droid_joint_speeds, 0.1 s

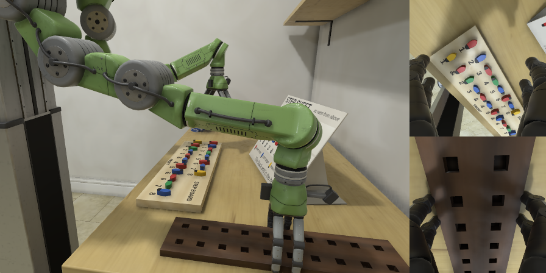R joints 15 37 27 19 149 101 -126, 628 -345 18, -1 0 -100, -18 -98 0, 113, tips 18 -65 148, 18 65 148, -18 65 147, -18 -65 147. L joints 15 -4 79 41 114 156 -124, 520 312 188, 0 0 -100, 73 -68 0, 126, tips 18 74 147, 18 -74 147, -18 -74 147, -18 74 147. Torso joints 711. Base. Camera 457 -802 379, 1 96 -27, 100 -1 1

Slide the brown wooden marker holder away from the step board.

[0.00, 0.00, -0.01, 0.00, 0.00, 0.00, 0.00, 0.22, -0.001, -0.070, 0.000, 0.000, 0.111, 0.019, 0.000, 0.113, 0.016, 0.000, -0.109, 0.020, 0.00, 0.01, -0.01, 0.00, 0.00, 0.00, 0.00, 0.00, 0.000, 0.000, 0.000, 0.000, 0.000, 0.000, 0.000, 0.000, 0.000, 0.000, 0.000, 0.000, 0.001, 0.000, 0.000, 0.00]
